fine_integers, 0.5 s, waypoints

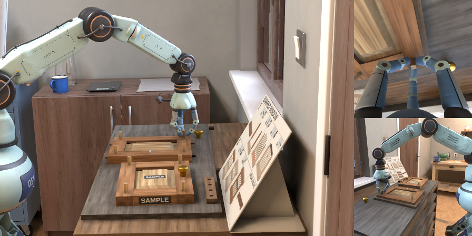R 552 283 72, 0 1 -100, 73 69 0, 15, tips 0 -16 146, 14 8 146, -14 7 146. Base. Camera 533 -1755 672, 0 97 -26, 100 0 -2
55168,28255,7166,-12404,-28801,-57,1546,0,-1553,14649,1411,786,14585,-1366,736,14566,0,0,0

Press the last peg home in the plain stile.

55426,28448,8898,-12282,-28907,-93,1926,0,-1770,14651,1574,927,14693,-1445,798,14573,1,-61,0
